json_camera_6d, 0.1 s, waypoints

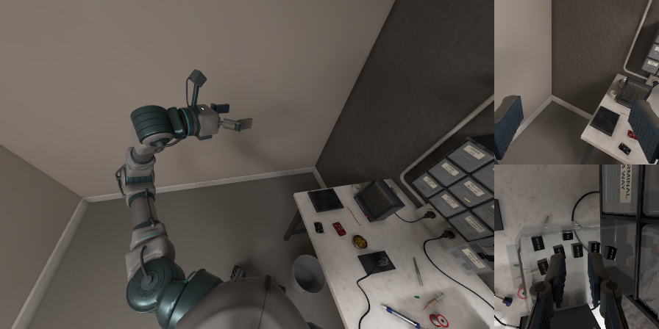R 811 277 536, 22 43 88, 96 -27 -11, 22. L -22 -139 461, 77 -28 57, 61 55 -56, 96. Base. Camera 906, 0 -65 -76
{"right": {"position": [0.811, 0.277, 0.536], "rotation": [-0.191, -0.862, 0.470, 0.956, -0.272, -0.109], "gripper": 0.022}, "left": {"position": [-0.022, -0.139, 0.461], "rotation": [0.157, -0.787, -0.597, 0.614, 0.551, -0.565], "gripper": 0.096}, "base": [0.000, 0.000, 0.000]}

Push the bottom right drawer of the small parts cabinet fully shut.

{"right": {"position": [0.797, 0.270, 0.515], "rotation": [-0.062, -0.901, 0.429, 0.939, -0.199, -0.281], "gripper": 0.022}, "left": {"position": [-0.023, -0.139, 0.461], "rotation": [0.155, -0.786, -0.598, 0.614, 0.551, -0.565], "gripper": 0.096}, "base": [0.000, 0.000, 0.001]}
